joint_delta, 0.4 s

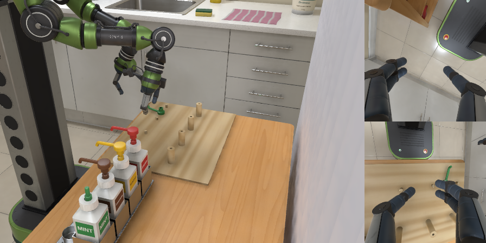R joints -25 9 77 -18 -105 -75, 424 -45 851, -24 27 -93, -4 96 28, 40, tips 0 -29 145, 12 28 146, -12 28 146. L joints -4 -24 95 10 -100 24, 235 205 768, 13 10 -99, -93 -34 -16, 74, tips 0 46 146, 12 -45 147, -12 -45 147. Torso joints 765. Base. Camera 856 -996 1394, -27 82 -50, 95 32 1

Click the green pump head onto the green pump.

R635469533655487406501t500500500i500500500m500500500 L461583488602532727466t500482500i500518500m500518500 B500500500
